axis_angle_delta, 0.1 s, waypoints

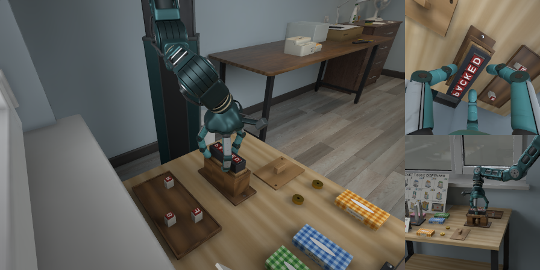R 455 230 97, 0 0 -100, 65 -76 0, 65, tips 0 -42 152, 34 20 152, -35 20 152. Base. Camera 943 224 470, -85 -8 -53, -8 100 -2

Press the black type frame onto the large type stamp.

position: 0.1 0.0 0.0; rotation: -0.79 -0.61 -0.09 0.4; gripper: 6.1; thumb: 0.0 0.3 0.0; index: 0.0 0.0 0.0; middle: 0.2 -0.1 0.0
base: 0.0 0.0 0.0
